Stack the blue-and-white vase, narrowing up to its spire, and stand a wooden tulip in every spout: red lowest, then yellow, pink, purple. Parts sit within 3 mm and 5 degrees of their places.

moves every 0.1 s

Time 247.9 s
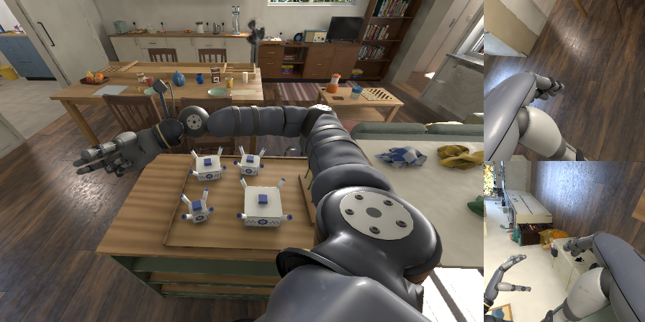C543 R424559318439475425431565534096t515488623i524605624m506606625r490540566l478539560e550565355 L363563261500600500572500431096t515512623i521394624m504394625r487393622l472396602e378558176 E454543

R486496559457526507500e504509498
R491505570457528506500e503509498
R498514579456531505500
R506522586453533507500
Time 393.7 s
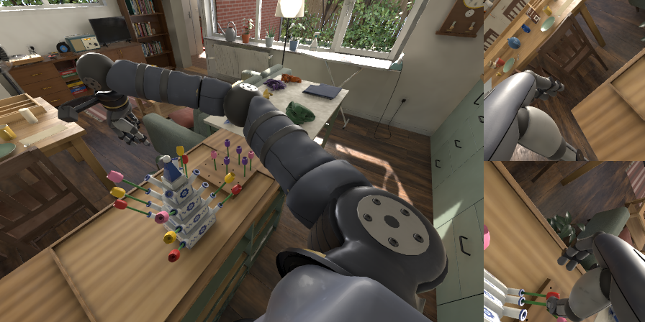C543 R423587366538593506417531546047t515516625i524577625m506578626r490541565l479539560e504550350 L363562261500600500572500431096t515512623i521394624m504394625r487393622l472396602e378558176 E454543

R532514544499498510500
R533517543498498509500
R534519541498498509500e543512509
R534522538498498509500
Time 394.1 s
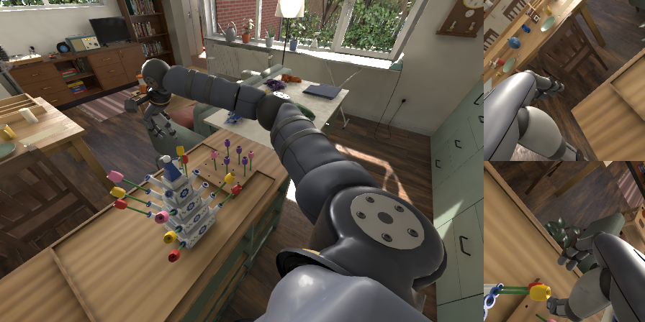C543 R437594385524597504412520542047t515516625i524577625m506578626r490541566l479539560e524556356 L363562261500600500572500431096t515512623i521394624m504394625r487393622l472396602e378558176 E454543

R534524536498499509500
R534528534498499508500
R534530532499498508500
R534534529499498508500
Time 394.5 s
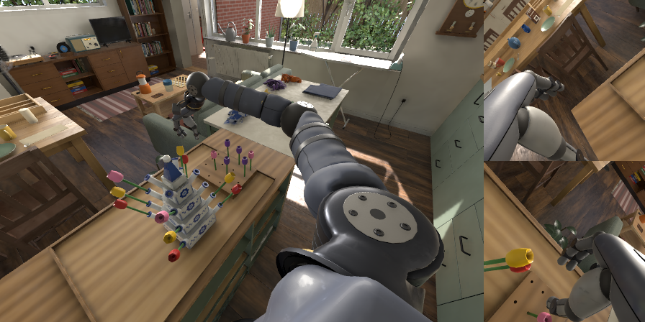C543 R451606400512599502409510540047t515516625i524577625m506578626r490541566l479539560e539563356 L363562261500600500572500431096t515512623i521394624m504394625r487393622l472396602e378558177 E454543

R533537526499499507500
R531539521499499506500
R528539516499499505500
R521534510499500504500e513509496
